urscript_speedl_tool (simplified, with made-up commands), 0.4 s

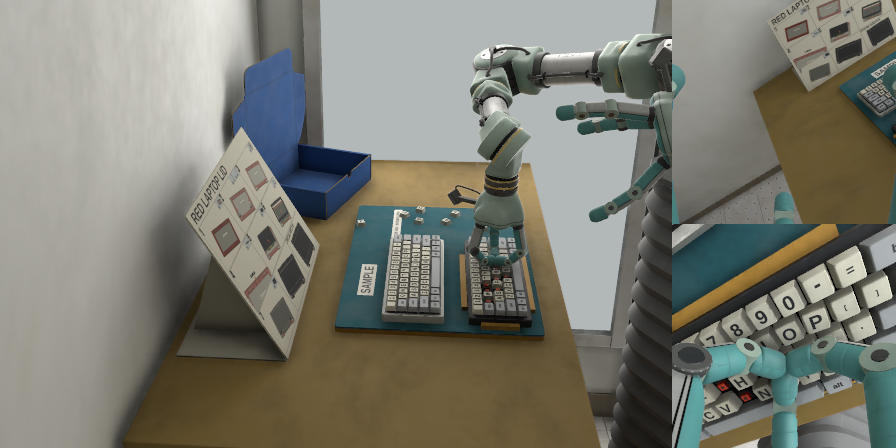R 280 766 1407, -1 100 0, 91 1 42, 0, tips 0 -7 130, 8 5 131, -6 4 130. L 310 399 1030, -89 37 28, 28 -5 96, 142, tips 0 82 147, 71 -41 147, -71 -41 147. Camera 802, -1 43 90, 100 2 0

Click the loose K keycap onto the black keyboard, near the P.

right: speedl(in_tool([0.000, -0.004, -0.061, 0.01, 0.00, 0.00]), a=5)
right: rq_move(255)
right: set_thumb([0.000, -0.003, 0.000])
right: set_index([0.004, 0.003, 0.001])
right: set_middle([-0.004, 0.002, 0.001])
left: speedl(in_tool([0.000, -0.002, 0.003, 0.00, 0.00, 0.00]), a=5)
left: rq_move(0)
left: set_thumb([0.000, 0.000, 0.000])
left: set_index([0.000, 0.000, 0.000])
left: set_middle([0.000, 0.000, 0.000])
